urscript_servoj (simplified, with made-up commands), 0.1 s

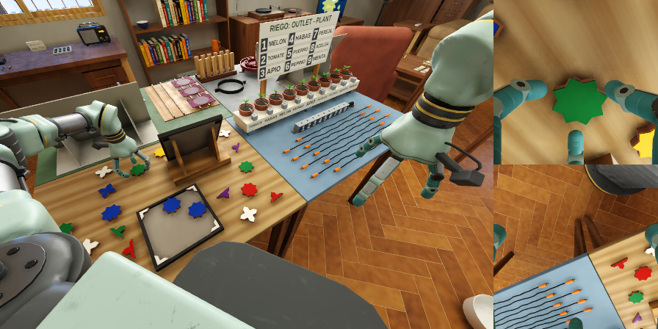R joints 102 33 -80 111 -120 127 125, 433 -128 287, 0 0 -100, 0 100 0, 142, tips 0 -82 147, 71 41 147, -71 41 147. L joints 75 78 -96 70 -110 82 21, 397 640 28, 0 0 -100, 60 80 0, 66, tips 0 41 147, 36 -20 147, -36 -21 147. Torso joints 367. Base. Head 23 47. Camera 99 33 601, 62 26 -74, 39 -92 0
right: servoj([1.7747, 0.5791, -1.3937, 1.9352, -2.0899, 2.2156, 2.1854])
right: rq_move(0)
right: set_thumb([0.000, -0.082, 0.147])
right: set_index([0.071, 0.041, 0.147])
right: set_middle([-0.071, 0.041, 0.147])
left: servoj([1.3153, 1.3655, -1.6788, 1.2225, -1.9129, 1.4384, 0.3615])
left: rq_move(136)
left: set_thumb([0.000, 0.041, 0.147])
left: set_index([0.036, -0.020, 0.147])
left: set_middle([-0.036, -0.021, 0.147])
set_torso([0.367])
set_base([0.000, 0.000, 0.0000])
set_head([0.3989, 0.8234])

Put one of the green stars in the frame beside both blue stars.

left: servoj([1.2840, 1.3535, -1.6788, 1.2071, -1.8908, 1.4020, 0.3778])
left: rq_move(152)
left: set_thumb([0.000, 0.037, 0.147])
left: set_index([0.032, -0.019, 0.147])
left: set_middle([-0.032, -0.018, 0.147])
set_base([0.000, 0.000, -0.0003])
